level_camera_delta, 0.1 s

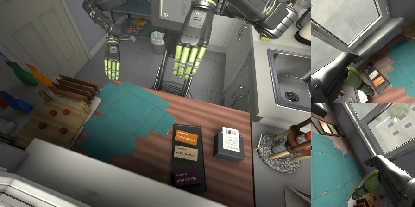R -221 560 570, -19 90 -38, 24 -33 -91, 96, tips 15 -12 123, 21 106 124, 4 106 125, -13 107 122, -28 104 102. L 82 303 361, 0 100 0, 39 0 92, 96, tips 15 12 123, 21 -106 124, 4 -106 125, -13 -107 122, -28 -104 102. Base. Camera 770, -1 83 55, 100 1 0

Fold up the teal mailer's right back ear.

R501538540521519483500t500500500r500500500 L500500500 B500500500
